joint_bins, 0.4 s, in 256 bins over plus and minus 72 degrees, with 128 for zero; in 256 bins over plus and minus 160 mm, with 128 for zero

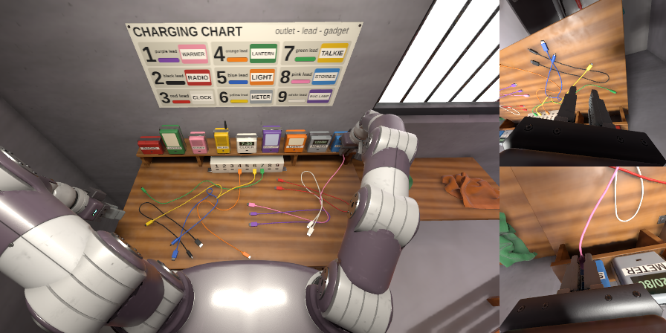R joints 24 55 17 49 9 45 -30, 612 -409 960, 27 0 -96, -1 100 0, 12. L joints 56 2 40 100 27 43 -106, 298 419 1028, 24 -20 -95, 49 87 -6, 26. Torso joints 754. Base. Head 0 52. Camera 14 0 1623, 62 0 -79, 0 -100 0

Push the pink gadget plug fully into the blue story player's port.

128 130 127 126 128 129 129 0 128 128 128 128 128 128 128 70 128 128 128 128 128 128
